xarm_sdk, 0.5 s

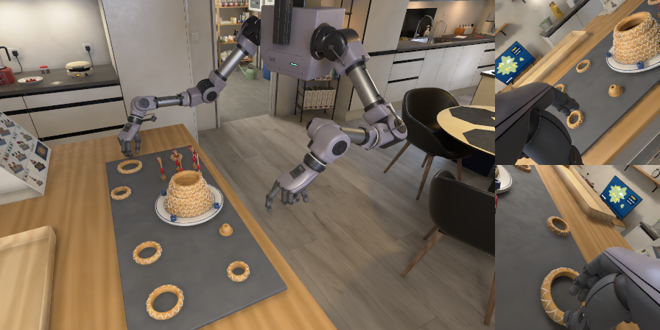R 622 -397 917, 0 0 -100, 91 41 0, 21, tips 15 29 124, 22 65 125, 5 65 125, -11 40 66, -27 38 59. L 470 400 1035, 0 0 -100, -91 42 0, 96, tips 15 12 123, 26 -106 124, 5 -106 125, -11 -41 66, -27 -37 59. Base. Camera 1012 826 1583, -57 -63 -53, -75 66 1
right.set_servo_cartesian([622.0, -396.5, 917.2, 179.8, 0.0, 114.1])
right.set_gripper_position(185)
right.move_thumb(15.1, 29.2, 124.3)
right.move_index(22.1, 64.9, 125.2)
right.move_middle(5.0, 65.2, 124.9)
right.move_ring(-11.3, 40.2, 65.8)
right.move_little(-27.1, 37.8, 59.1)
left.set_servo_cartesian([470.3, 399.7, 1034.7, 179.8, -0.1, -115.1])
left.set_gripper_position(850)
left.move_thumb(14.7, 12.2, 123.0)
left.move_index(25.9, -105.6, 124.3)
left.move_middle(5.0, -106.2, 125.1)
left.move_ring(-11.4, -40.6, 65.6)
left.move_little(-27.0, -37.5, 59.2)
base.move(0.0, 0.0, 0.0)

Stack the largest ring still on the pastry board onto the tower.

right.set_servo_cartesian([619.9, -398.2, 878.9, 179.8, -0.1, 114.1])
right.set_gripper_position(168)
right.move_thumb(15.2, 30.3, 124.1)
right.move_index(22.1, 63.7, 125.2)
right.move_middle(5.0, 64.6, 125.8)
right.move_ring(-11.3, 40.2, 66.5)
right.move_little(-27.1, 37.8, 60.0)
left.set_servo_cartesian([470.1, 399.9, 1034.8, 179.8, -0.1, -115.1])
left.move_thumb(14.9, 12.5, 122.5)
left.move_index(26.3, -105.6, 124.6)
left.move_middle(5.0, -106.4, 125.1)
left.move_ring(-11.6, -40.5, 65.1)
left.move_little(-27.1, -37.6, 59.1)
base.move(0.2, 0.0, 0.0)
